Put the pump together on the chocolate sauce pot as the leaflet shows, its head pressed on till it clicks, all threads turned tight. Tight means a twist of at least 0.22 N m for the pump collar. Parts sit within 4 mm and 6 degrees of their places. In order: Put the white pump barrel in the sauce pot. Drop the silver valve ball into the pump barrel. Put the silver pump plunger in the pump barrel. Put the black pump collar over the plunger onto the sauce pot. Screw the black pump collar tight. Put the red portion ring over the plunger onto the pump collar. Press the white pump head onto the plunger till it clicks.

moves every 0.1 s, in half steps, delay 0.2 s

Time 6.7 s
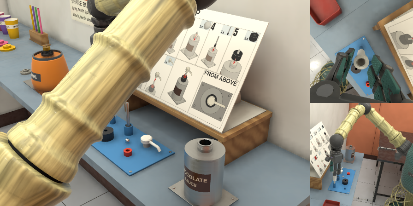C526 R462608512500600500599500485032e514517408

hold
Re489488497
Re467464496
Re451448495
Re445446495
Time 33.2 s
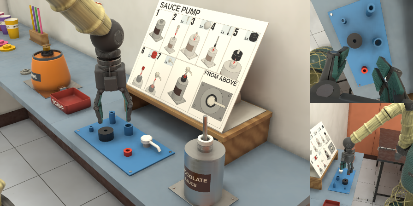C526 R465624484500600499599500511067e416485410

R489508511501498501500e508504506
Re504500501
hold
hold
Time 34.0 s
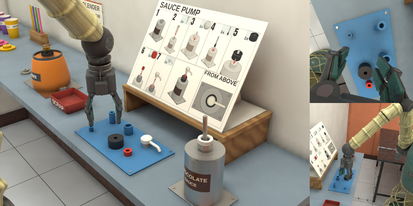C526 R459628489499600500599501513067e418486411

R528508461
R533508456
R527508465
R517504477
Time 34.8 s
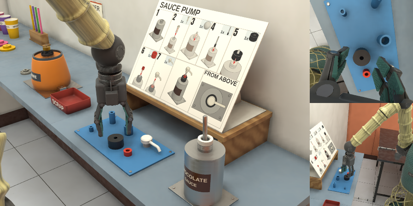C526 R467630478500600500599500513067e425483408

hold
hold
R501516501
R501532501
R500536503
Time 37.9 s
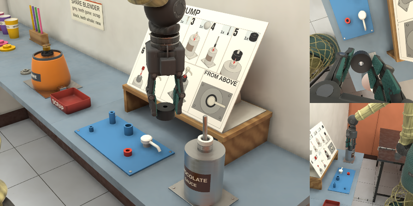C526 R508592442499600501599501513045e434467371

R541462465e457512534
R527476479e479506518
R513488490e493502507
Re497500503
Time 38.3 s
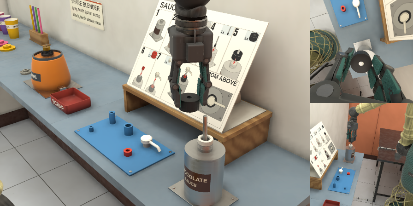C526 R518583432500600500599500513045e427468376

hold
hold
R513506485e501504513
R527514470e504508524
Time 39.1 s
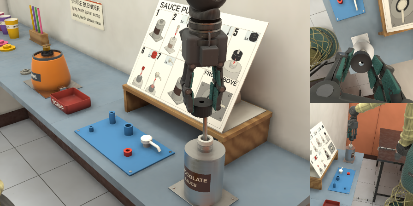C526 R524586427499600500599501513045e428470382

R500522500e501508521
R503524500e510506513
R503530500e516504510
R503532500e518504510
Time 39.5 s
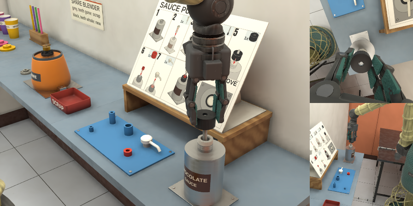C526 R525592426500600500599500513045e429472387

R501528501e516502510
R500522500e511502509
R500518500e508502506
R499518499e508502506
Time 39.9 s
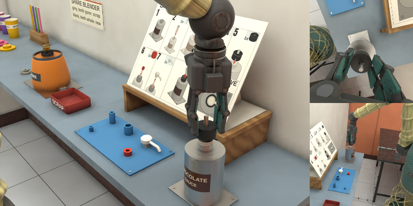C526 R526598426500600500599500513045e433473389

R499514499e507502504
R500510500e506502503
Re503502503
R499500501
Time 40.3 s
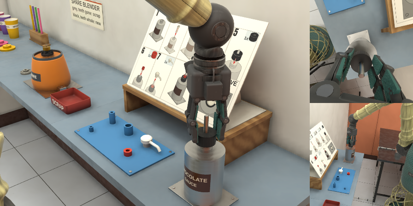C526 R526602426500600500599500513045e434473390

hold
hold
R500500500500524500500
R500500500501548501500
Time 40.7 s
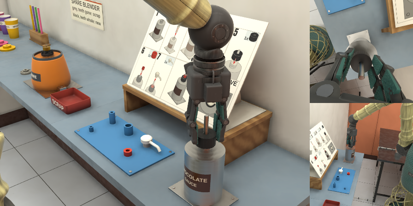C526 R526602425500600500599500513045e434473390

R499500501500558500500e469524548
R499500501500554500500
R499500501500532500500
R499500501500512500500
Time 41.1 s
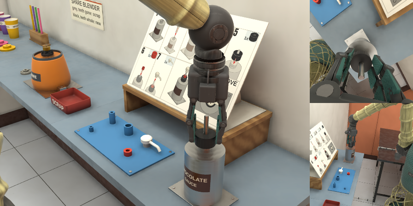C526 R526603425500600500597500475045e428478399

hold
hold
R499500501500498500513
hold
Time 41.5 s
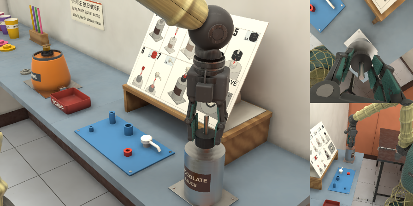C526 R526603425500600500595500469045e428478400

hold
hold
R500500500500494500500
R500500500500456500500e521482468
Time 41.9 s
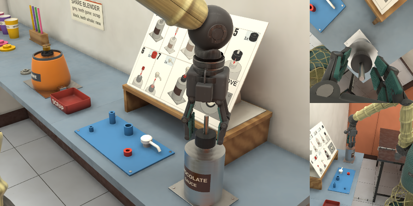C526 R526603426500600500595500470058e428478400

R500500497500416500500
R501498496500400500500e557462415
R501498499501396499500
R499500501500396500500e564472414
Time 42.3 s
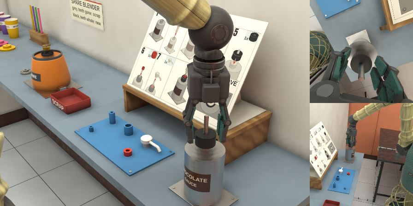C526 R526603425500600500598500522058e436472388

R497500500500398500500
R500500500500400500500
R500498500501400499500e551492438
R500498500501402499500e519498476
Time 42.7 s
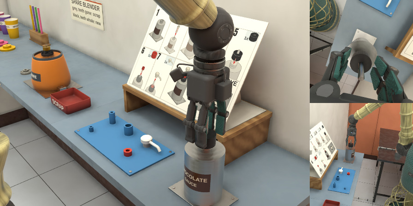C526 R526603426500600500553501585058e452468368

R496500501499402499500e504500496
R497500500499402499500e500500500
R501500499500402500500e499500501
R500498500500432500500e499500501
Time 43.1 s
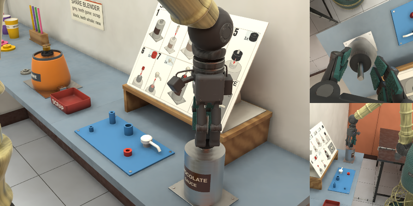C526 R526603426500600500480500598058e454467365

R499498501500472500500
hold
R499500499500500500484
hold
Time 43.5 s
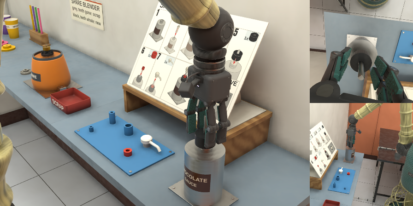C526 R526603426500600500451500587058e455467365

hold
hold
R499500501500502500500
R499500501500532500500e474502528
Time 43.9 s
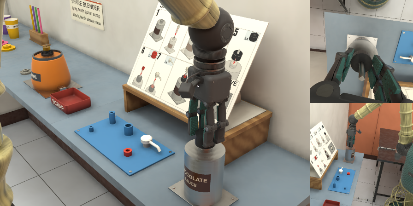C526 R526603425500600500451500587045e454467365

R499500501501574501500e445508563
R499500501500598500500
R499498501500604500500e430520586
R499498501500606500500e430526589
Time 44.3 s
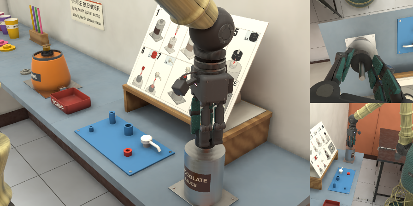C526 R526603425500600500495500600045e445469376

R499498501500604500500e433532592
R499498501500604500500
R500498503500604500500e439544589
R500498503500604500500
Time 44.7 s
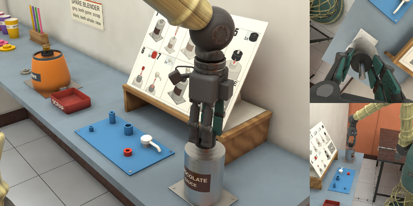C526 R526603425499600500569501573045e431476395

R499498504500602500500e447554583
R499498504500598500500e460544562
R500498503500594500500e483520528
R500498503500574500500e499498499
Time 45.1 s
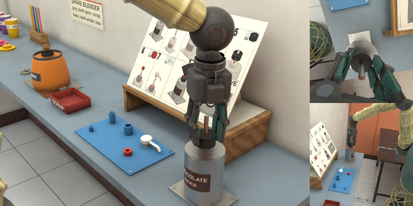C526 R526603425499600500600501503045e421486412

R500498503500538500500
hold
hold
R499500501500500500500
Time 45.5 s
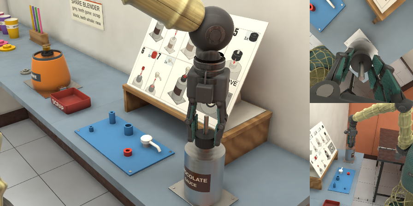C526 R526603425500600499595500469045e421487413

hold
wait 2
R499500501500500500500
hold
hold
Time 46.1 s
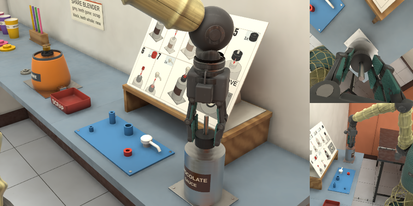C526 R526603425500600499595500468045e420487413

hold
hold
R500500500500498500513
hold
hold
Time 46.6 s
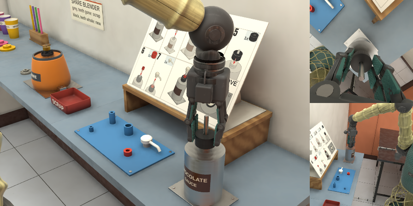C526 R526603425500600499595500468048e420487413

hold
R499498499501474499500
R499498501501434499500e526462446
R500498500500408500500e541452428
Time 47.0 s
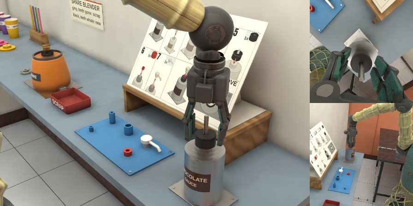C526 R526603426500600499597500476058e421485411

R500498500500398500500e550452420
R500500500500396500500
R499500499500396500500e560460413
R499498499501396499500
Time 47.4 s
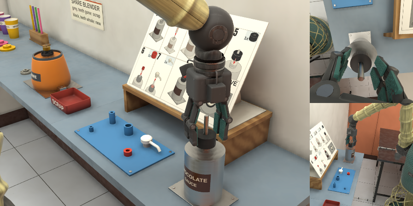C526 R526603426500600500588501548058e432475394

R500498500501396499500e564472414
R500498500500396500500
R500500500499398499500
R500500500500398500500e560490430
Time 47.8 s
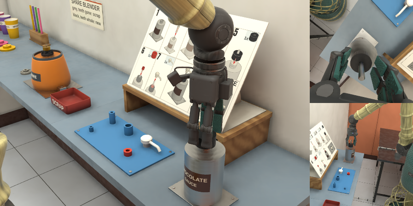C526 R526603426500600500526500596058e446469375

R499500499500400500500e530498465
R499500501500418500500e507500490
R499500501500456500500
hold
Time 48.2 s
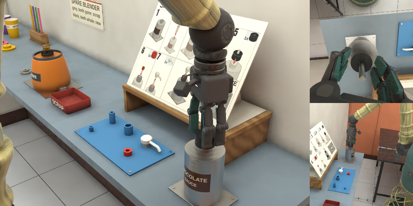C526 R526603426500600500456500590058e455468365

R499498499
R497498500500502500484
hold
hold
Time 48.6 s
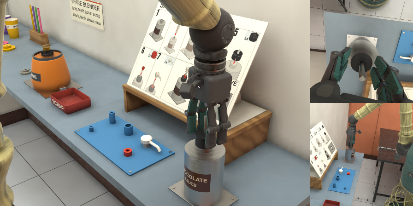C526 R526603426500600500451500587055e455468365

hold
R499500501500516500500e486500517
R499500501500556500500e456504552
R499500501500590500500
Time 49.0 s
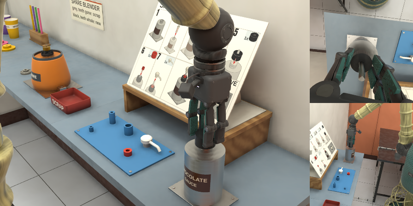C526 R526603425500600500455500589045e453468366

R499500501500604500500e430518586
R499500501500606500500e426526593
R499500501500604500500e432530590
R499500501500604500500e436536589
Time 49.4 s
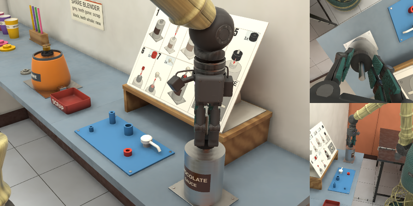C526 R526603425499600500527500596045e439471384

R499500501500604500500e439542589
R499500501500602500500e443548587
R500498503500602500500
R499498504500602500500
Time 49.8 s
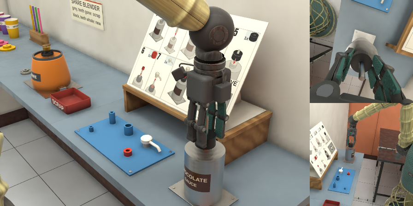C526 R526603425499600500588501548045e426480403

R499498504500596500500e474530545
R499498504500586500500e496506510
R500498503501552501500
hold
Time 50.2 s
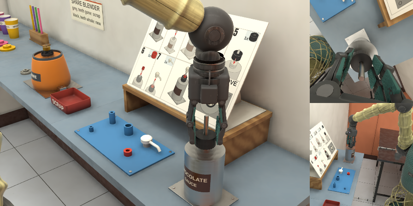C526 R526603425500600499597500477045e420487413

hold
R499500501500500500500
hold
hold
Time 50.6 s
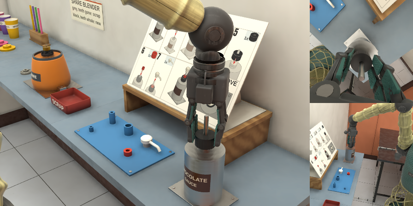C526 R526603425500600499595500469045e420487413

hold
R499500501500500500500
hold
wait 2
R500500500500498500513
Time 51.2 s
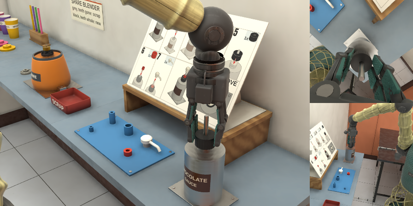C526 R526603425500600499595500468045e420487413

hold
hold
hold
hold
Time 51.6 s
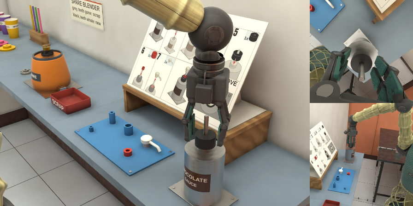C526 R526603425500600499595500469058e420487413

R499498501500470500500
R499498501500428500500e531460444
R500498500500402500500e544450425
R500500500501396499500e551452418
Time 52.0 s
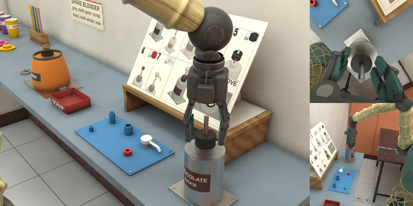C526 R526603425500600499600500494058e424483407

R500500500500396500500
R499498499500396500500e560462413
R500498500501396499500
R500500500500398500500e564472414
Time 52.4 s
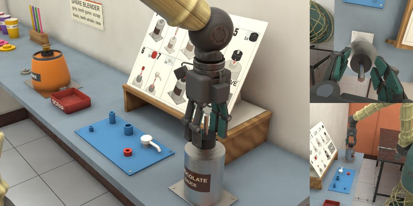C526 R526603426500600500573500568058e436473389

R499500499500398500500
R500500500500396500500e571484416
R500498500500398500500e556490434
R499500501501400499500e528496466
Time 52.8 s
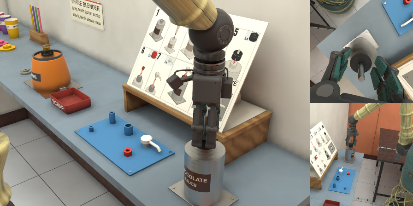C526 R526603426499600500503500600058e451468370

R497500500501424499500e507498490
R497498500499466499500
R500498500
R500500500500500500500
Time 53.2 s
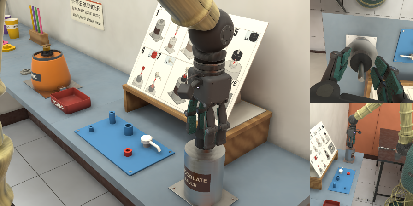C526 R526603426500600500451500587058e454467366

R500500500501500501483
hold
hold
hold
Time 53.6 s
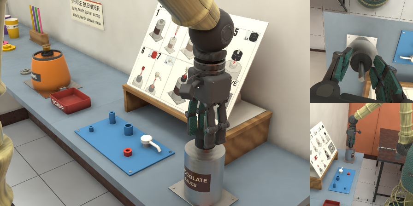C526 R526603425499600500451500587045e455467365

R499500501500524500500
R499500501500566500500e449506556
R499500501500596500500
R499500501500604500500e427520589
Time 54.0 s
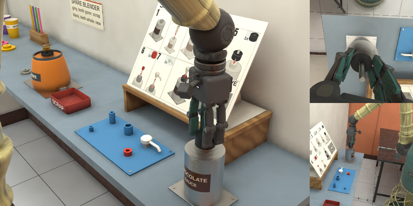C526 R526603425499600500472500596045e450468371

R499500501500604500500
R499498501500604500500e430532592
R499498501500606500500
R499498504500604500500e437544593
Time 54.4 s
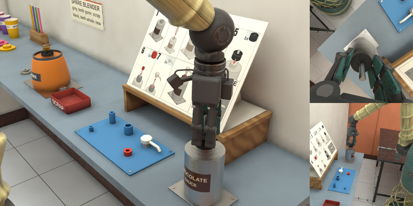C526 R526603425499600501549500587045e436473389

R499498504500604500500
R499498504499604501500e447554586
R499498504499602501500e460548571
R499498504500596500500e480526537
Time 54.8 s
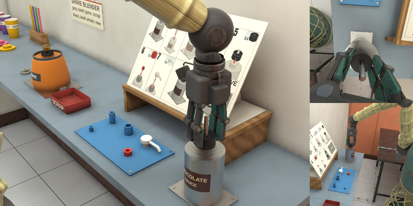C526 R526604425500600500597500526045e423483408

R500498503501580501500e500502503
R500498503501544501500e507494490
hold
hold
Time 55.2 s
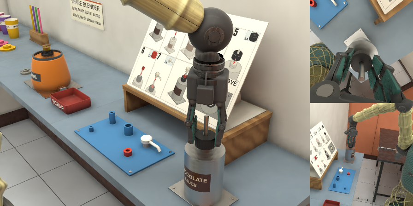C526 R526604425500600499596500471045e421486412

R499500501500500500500
hold
hold
hold
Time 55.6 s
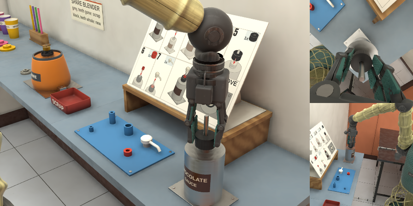C526 R526604425500600499595500469045e421486412

hold
R500500500500500500500
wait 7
R500500500500500500513
hold
hold
hold
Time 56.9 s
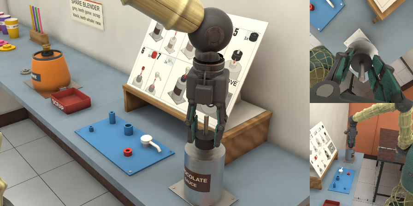C526 R526604425500600499595500469050e421486412

R499498501500490500500
R499498501500450500500
R499498501500412500500e541454431
R501498499501398499500e548452421
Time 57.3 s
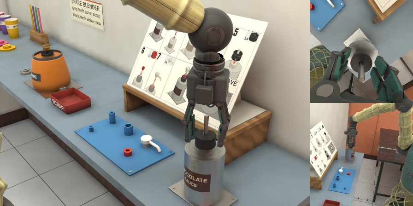C526 R526604425500600499597500477058e423483408

R500500500501396499500
R499500501500396500500e560460413
R500498500500398500500
R500498500500398500500e564472414
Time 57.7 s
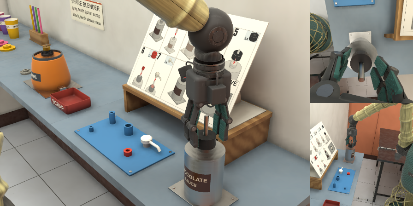C526 R526604426500600500585500552058e435473390

R500498500500396500500
R500500500500396500500e570482417
R499500499501398499500e563488427
R499500499501400499500e538494454
